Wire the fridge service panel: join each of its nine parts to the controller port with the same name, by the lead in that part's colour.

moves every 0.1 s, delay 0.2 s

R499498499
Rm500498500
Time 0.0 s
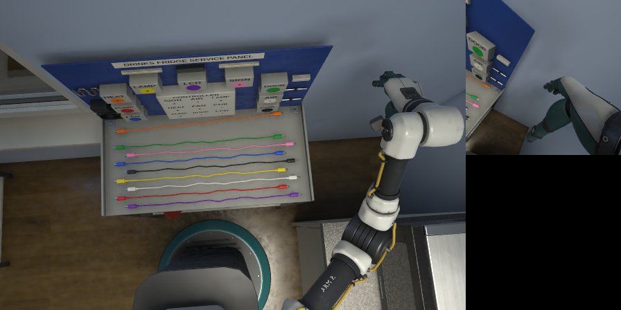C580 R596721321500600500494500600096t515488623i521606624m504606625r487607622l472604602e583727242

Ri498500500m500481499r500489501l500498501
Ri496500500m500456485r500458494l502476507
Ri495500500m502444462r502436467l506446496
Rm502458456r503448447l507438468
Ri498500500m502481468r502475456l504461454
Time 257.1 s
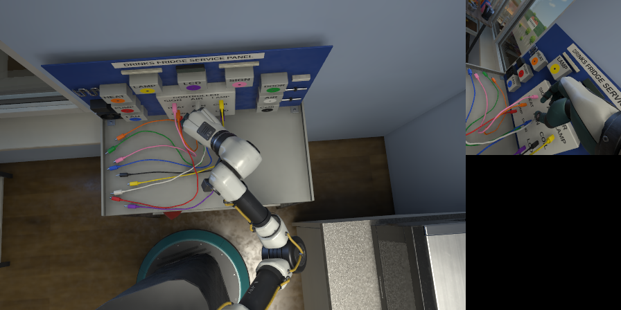C580 R479747315480592535424464553011t515529625i515565626m506544574r490540566l478539559e538757229

R496498497498502502500
hold
hold
hold
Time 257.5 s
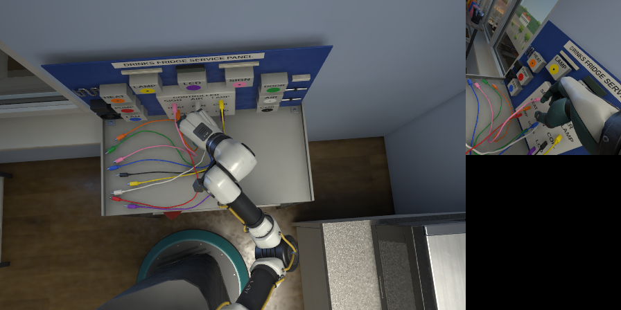C580 R476746313476593528431463562011t515529625i515565626m506544574r490540566l478539559e534759230

B501503500
B504512500
B507526499
B511539498
B514550498
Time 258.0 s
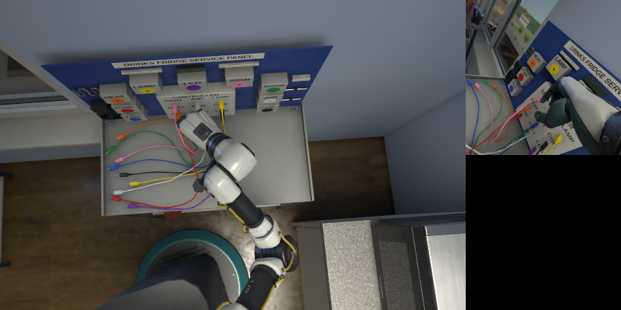C580 R475747313476593528431463562011t515529625i515565626m506544574r490540566l478539559e531760230

B516557498
B517561498
B517560497
B515556497
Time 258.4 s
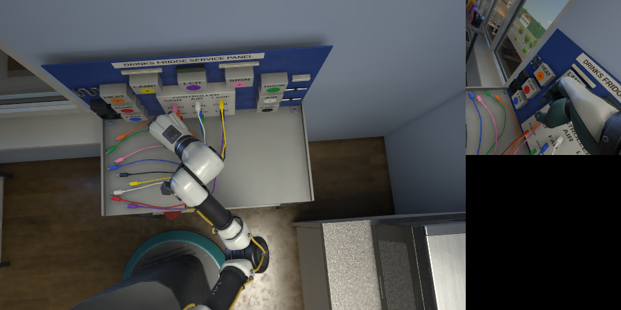C580 R453746312476593529431463562011t515529625i515565626m506544574r490540566l478539559e510760229

B513548498
B511539499
B507527499
B503514499
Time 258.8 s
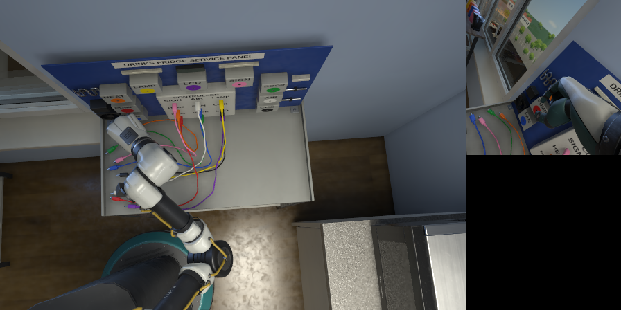C580 R429747311477593528432463563011t515529625i515565626m506544574r490540566l478539559e488759227

hold
hold
R503499500
hold
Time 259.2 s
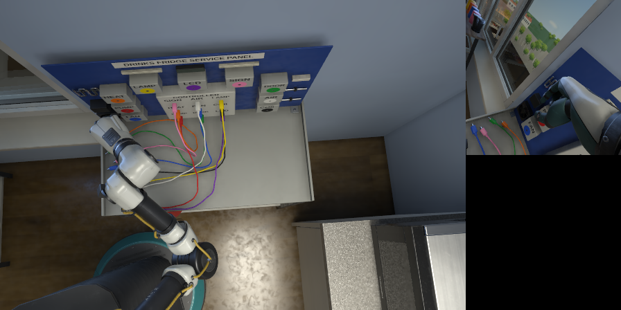C580 R422746310477593529432463563011t515529625i515565626m506544574r490540566l478539559e481759226

hold
hold
hold
hold
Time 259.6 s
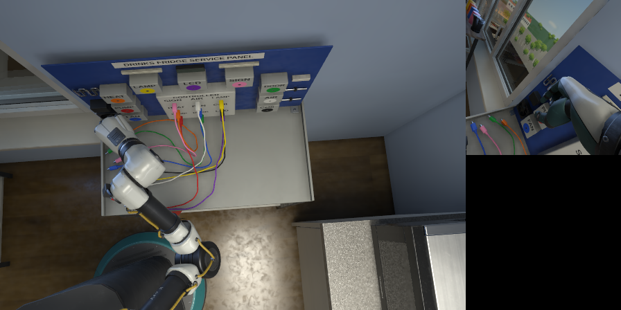C580 R424747311476593528432463563011t515529625i515565626m506544574r490540566l478539559e480760226

hold
hold
R498506494498502501500
R496514488496504503500
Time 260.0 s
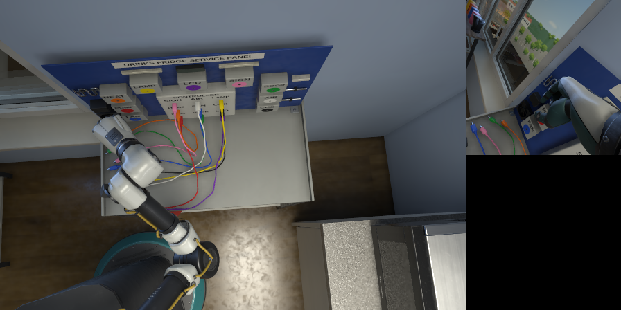C580 R423746311476593529432463563011t515529625i515565626m506544574r490540566l478539559e480759226

R496524480493506506500
R497531474491508508500
R498541468488510510500
R498547463486512512500
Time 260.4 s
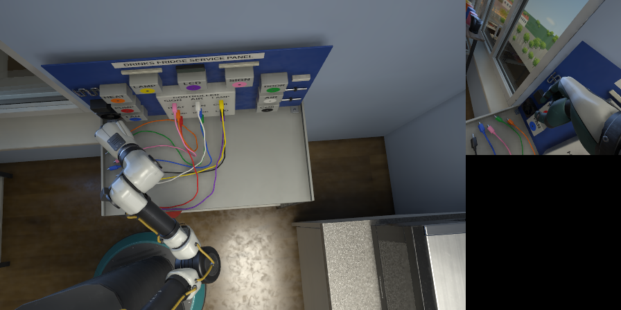C580 R422752307474593525436464568011t515529625i515565626m506544574r490540566l478539559e481762221

R499551459484513513500
R500551458484513513500
R501550457485513514500
R502551457484514514500
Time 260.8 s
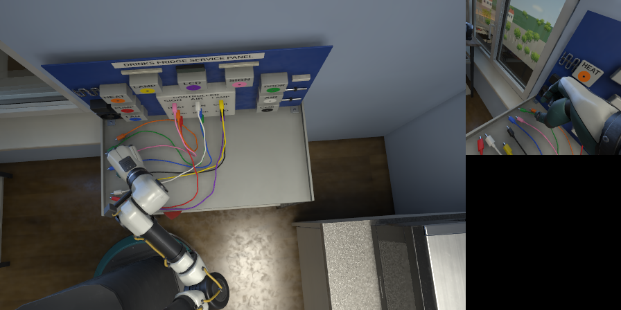C580 R422770292462592513454469583011t515529625i515565626m506544574r490540566l478539559e487766201

R504550459484515514500
R504549461484515514500
R504543467486513512500
R503535476488511510500
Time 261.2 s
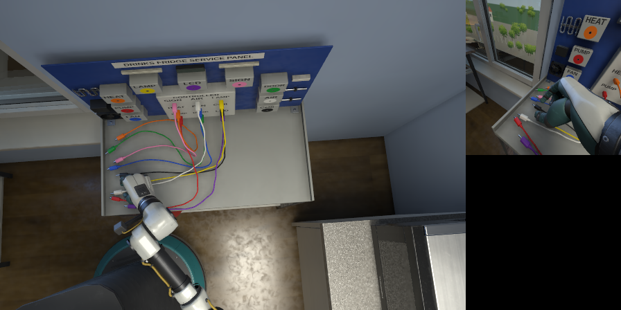C580 R422790275446584502476482595011t515529625i515565626m506544574r490540566l478539559e488766178

R502526485491509508500
R501518492493506505500
R500509497496503503500
R499504499
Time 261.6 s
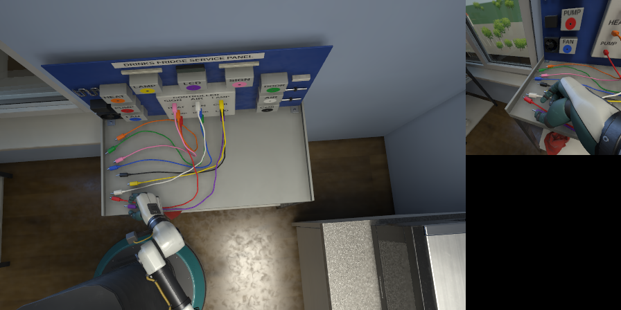C580 R424804264435576499493495600011t515529625i515565626m506544574r490540566l478539559e485765165

hold
hold
R499499501
R499499501500501500500
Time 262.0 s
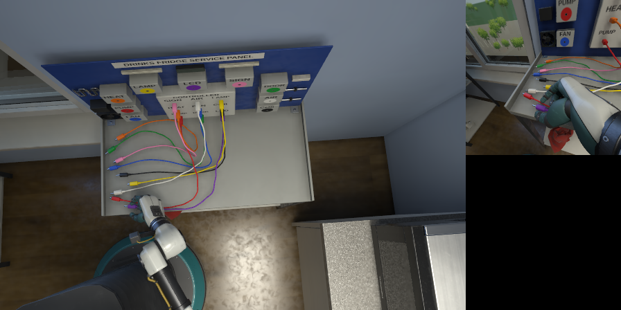C580 R424808263432573498497500600011t515529625i515565626m506544574r490540566l478539559e484765163

hold
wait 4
R498500501
hold
hold
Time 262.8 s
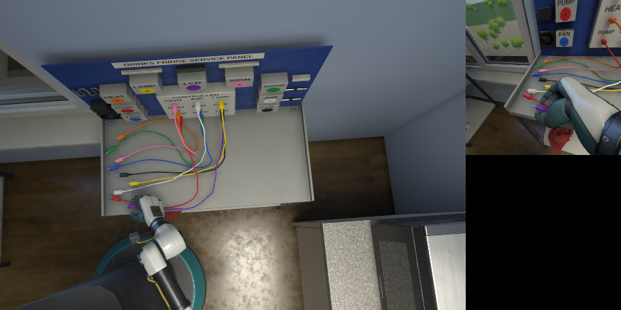C580 R424808263432573499498500600011t515529625i515565626m506544574r490540566l478539559e484765163

hold
R497504503499504499500
R496510506499508499500
R496514505500508500500
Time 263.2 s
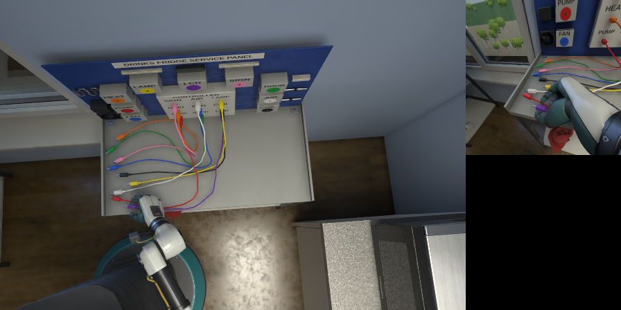C580 R424808263432573499498500600011t515529625i515565626m506544574r490540566l478539559e484765163

R497513503
R499511501
R499506501
R500503501
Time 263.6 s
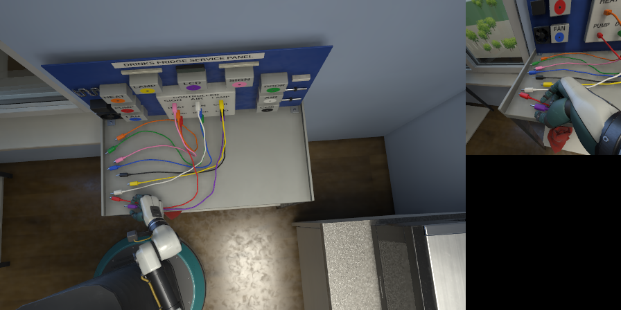C580 R423814265432573504506500600011t515529625i515565626m506544574r490540566l478539559e475769161

hold
R499502500499500499500t498501499
hold
hold
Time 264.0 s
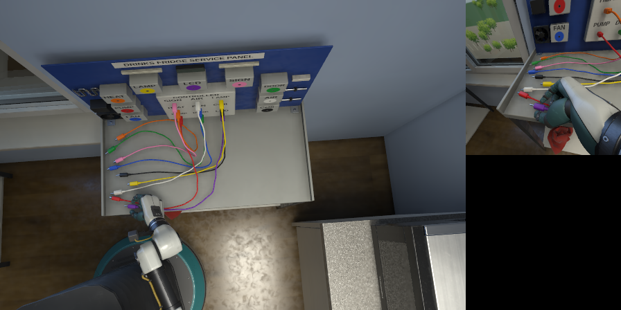C580 R423814265431573505506499600010t517528625i516564625m506544574r490540566l478539559e475769161

hold
Rt499504500i500496500
hold
Ri500495500
R499503499t499504500i500494500
